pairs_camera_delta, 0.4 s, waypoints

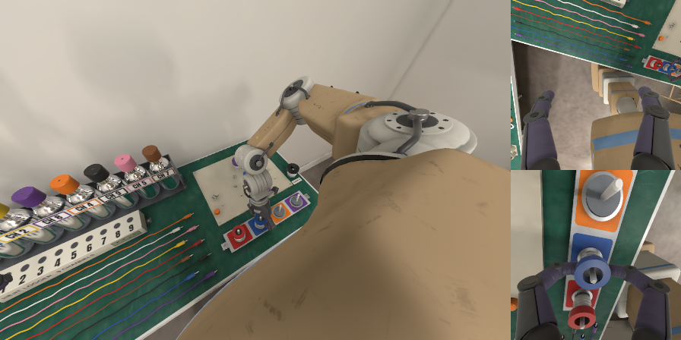R 25 198 651, 8 71 70, 66 49 -57, 37, tips 0 -30 132, 0 23 129. L -330 164 144, 0 63 77, 65 -59 48, 126, tips 0 75 146, 0 -74 147. Base. Head -49 51. Camera 664, 0 -63 -77

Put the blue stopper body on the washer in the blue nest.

R: position x=+0 y=+0 z=+0 grip=+28 thumb thumb_x=+0 thumb_y=-14 thumb_z=+12 index index_x=+0 index_y=+20 index_z=+17 | L: position x=+0 y=+0 z=+0 rotation rx=+0.1 ry=+0.0 rz=+0.0
